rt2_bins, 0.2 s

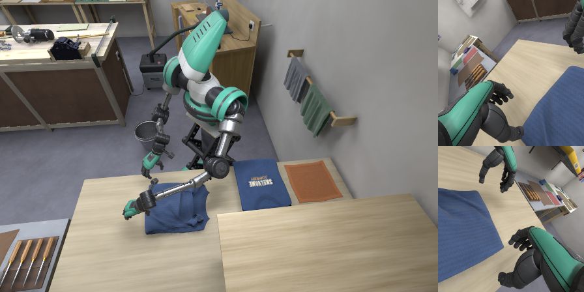R 437 50 121, -5 0 -100, 100 -3 -5, 61, tips 15 9 124, 21 85 125, 4 85 125, -13 86 122, -27 88 109. L 618 196 126, -2 4 -100, -58 81 5, 62, tips 15 -9 124, 21 -85 126, 4 -85 125, -13 -86 122, -28 -88 109. Base. Camera 647 741 1126, -46 -45 -77, -72 69 2

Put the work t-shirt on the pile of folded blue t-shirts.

0 137 129 120 128 130 100 91 128 128 128 128 128 128 128 128 128 128 128 128 128 128 128 131 137 120 129 130 140 91 128 128 128 128 128 128 128 128 128 128 128 128 128 128 128 128 128 128
